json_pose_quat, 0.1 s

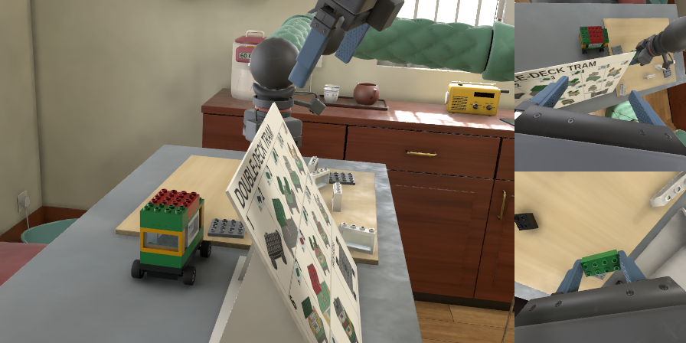R 793 23 101, 0 0 -100, -44 90 0, 63. L 789 305 349, 26 -43 -87, -67 -73 16, 110. Base. Camera 997 1031 440, -17 -94 -30, -99 16 5
{"right": {"position": [0.793, 0.023, 0.101], "rotation": [0.000, 0.227, -0.974, 0.002], "gripper": 0.063}, "left": {"position": [0.789, 0.305, 0.349], "rotation": [0.161, 0.908, -0.331, 0.200], "gripper": 0.110}, "base": [0.000, 0.000, 0.000]}

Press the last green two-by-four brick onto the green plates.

{"right": {"position": [0.812, 0.010, 0.107], "rotation": [0.001, 0.094, -0.996, 0.003], "gripper": 0.051}, "left": {"position": [0.789, 0.306, 0.349]}}
